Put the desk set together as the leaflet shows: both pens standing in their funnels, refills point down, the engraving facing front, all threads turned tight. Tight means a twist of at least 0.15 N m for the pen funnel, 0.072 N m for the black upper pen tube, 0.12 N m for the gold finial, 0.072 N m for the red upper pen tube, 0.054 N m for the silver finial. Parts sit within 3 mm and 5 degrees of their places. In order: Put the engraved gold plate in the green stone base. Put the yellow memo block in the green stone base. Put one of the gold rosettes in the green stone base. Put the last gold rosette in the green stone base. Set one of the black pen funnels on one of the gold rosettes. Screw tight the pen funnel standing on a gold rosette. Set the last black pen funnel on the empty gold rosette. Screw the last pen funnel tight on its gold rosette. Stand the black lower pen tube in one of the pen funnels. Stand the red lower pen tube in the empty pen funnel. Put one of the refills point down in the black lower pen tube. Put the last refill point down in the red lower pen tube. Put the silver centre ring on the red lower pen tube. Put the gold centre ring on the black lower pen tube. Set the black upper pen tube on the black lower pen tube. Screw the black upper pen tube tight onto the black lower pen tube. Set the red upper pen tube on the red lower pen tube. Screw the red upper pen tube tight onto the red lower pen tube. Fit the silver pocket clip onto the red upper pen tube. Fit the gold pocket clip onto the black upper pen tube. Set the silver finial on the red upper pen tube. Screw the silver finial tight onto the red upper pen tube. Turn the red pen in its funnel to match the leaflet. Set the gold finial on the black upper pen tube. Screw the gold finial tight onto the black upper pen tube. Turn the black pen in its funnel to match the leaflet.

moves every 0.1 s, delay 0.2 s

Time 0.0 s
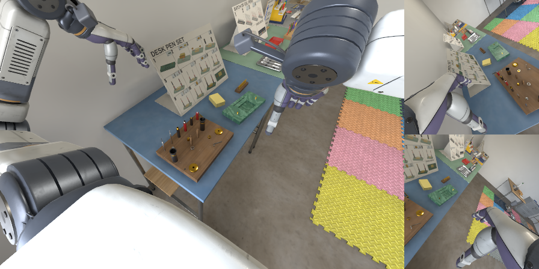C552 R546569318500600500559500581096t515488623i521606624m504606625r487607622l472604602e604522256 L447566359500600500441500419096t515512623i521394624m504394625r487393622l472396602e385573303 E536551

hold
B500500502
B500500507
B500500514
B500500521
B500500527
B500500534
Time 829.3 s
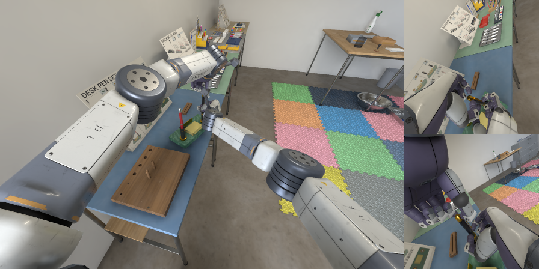C545 R501615418442543569577500564003t517532607i518557609m506543574r490540566l478539559e554585301 L501602417498600498542499409008t517470607i518436608m506457574r490460566l479461560e468548325 E512544

Ri501492496m500500497l501500497
Rt501509496i502490495m500500497r500500497
Rm500500497l500500498
Rm500500497r500500497l500500498
Rm500500497r500500497l500500498
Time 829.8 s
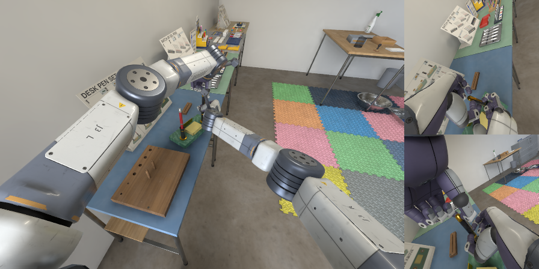C545 R501615418442544569577500564002t518534606i519557608m506544569r490540562l479540556e554585301 L501602417498600498542499409008t517470607i518436608m506457574r490460566l479461560e468548325 E512544

hold
Rm500500497r500501497l500501498
hold
hold
Rm500501498r499501499l500501498
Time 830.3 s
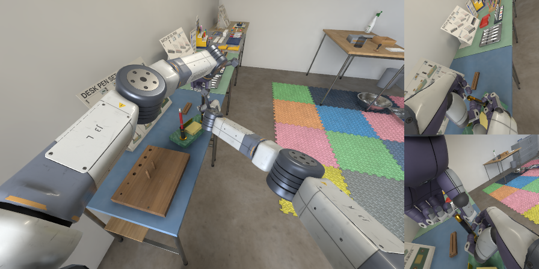C545 R501615418442544569577500564002t518534606i519557608m506544565r491541558l479540553e554585301 L501602417498600498542499409008t517470607i518436608m506457574r490460566l479461560e468548325 E512544

Rt501516491i503484490m500501500r499502500l500501499
Rt503525483i505477482
Rt504528480i506474479r500501500
Rt503526482i505476481m500501499r500501499l500500499
Rt502522486i504479485m500501497r500501498l500501498
Rt502518489i504482488r500501498
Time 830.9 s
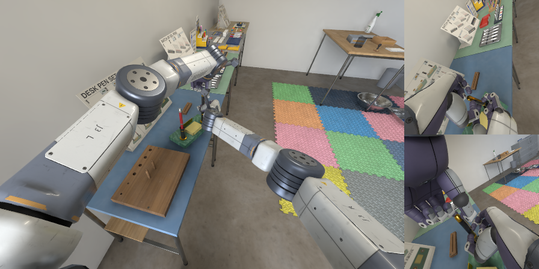C545 R501615418442543569577500564002t518534607i519556608m506545564r490543557l478542551e554585301 L501602417498600498542499409008t517470607i518436608m506457574r490460566l479461560e468548325 E512544

Rt501515491i503485490
hold
hold
hold
Rm500500501r500500501l500499501 L497500501499499498500t500496500i500505500
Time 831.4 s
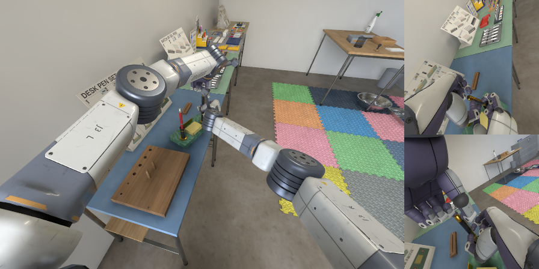C545 R501615418442543569577500564002t517534607i518556609m506546561r490544555l478542550e554585301 L501602417498600498542499409008t517470607i518436608m506457574r490460566l479461560e468548325 E512544

L495499501499499496500
L495500501i500505500
L498500501500500498500t500498500i501505500
Lt500503500i501505500
Lt500503499i501506499
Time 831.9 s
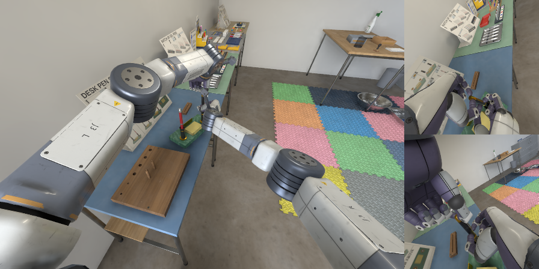C545 R501615418442544569577500564002t517534607i518556609m506546562r490544556l478542550e554585301 L500602417501600497543497410003t517467607i518441608m506457574r490460566l479461560e465547326 E512544

Lt501490494i502509494m500500499r500500499l500500499
Rt502516490i504484489 Lt503477486i504517486m500500497r500500497l500500497
Rt502519488i504481487 Lt504470480i505523479l501500497
Rt503522486i505479484 Li505524479m500500497r500500497
Rt503521487i505480485r500500499l501501500 L500500500500502500500t503475483i505523481m500500497r500500497l501499497
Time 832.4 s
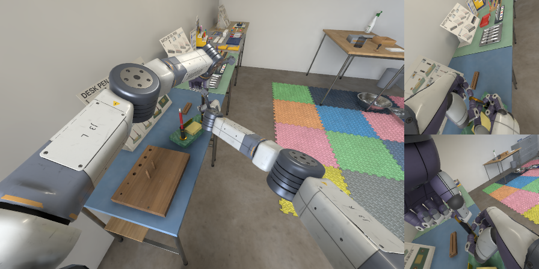C545 R501615418442543569577500564002t517534607i518556609m506546562r490544556l478542551e554585301 L500602417502600497543496410001t518466606i519444608m506457572r490460564l478461558e465547326 E512544

Rt502517490i504483488m500500499l500501499 L500500500500510500500t503479487i504521485m500500497
Rt501515491i503485490l500501500 L500500501500518500500t502483490i503517488m500500497r500500497
Rm500499500 L499501501500522499500t502485491i503516489m500500497r500500497l500500498
L499501501500523499500m500500497l500500498e475496502
L500501501501523499500t501482489i504518487m500500497r500499497l500500498
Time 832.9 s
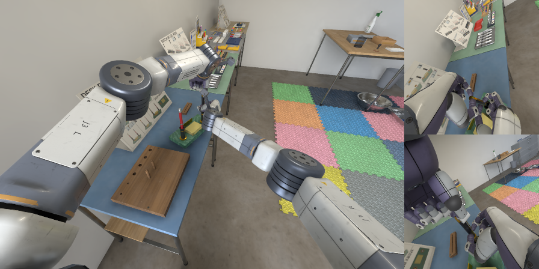C545 R501615418442543569577500564002t518534607i518556609m506546561r490544555l478542550e553585301 L500602417501600497530496405000t518465607i519444609m506457568r490460561l479460555e459546327 E512544

L501501501501524499500t501479486i505520484m500500497l500499498
L500501501500524499500t501477484i506522482m500499498
L500501501500522499500t501474481i506524479m500499498r500499499
Rt501517490i503484490l501499500 L500501501500514499500t501472479i507526477l500499499
Rt501518489i503483489 Li507526476m500499499r499499499
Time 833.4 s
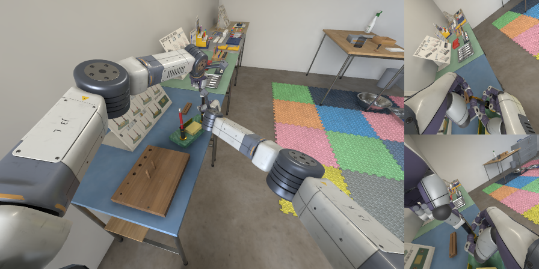C545 R501615418443544569577500564002t518534607i519556608m506545562r490544555l477543550e554585301 L500601418501600497487497401001t521466607i518444609m507456564r490459557l478459552e448546328 E512544

Rt502521487i504481487 Lt499472479r499499499
Rt502523484i505479484 Lr499498499
Rt503527480i506476480 L499501500500502499500
Rt503529478i506474478 L500501500500509499500
L500501501501517499500
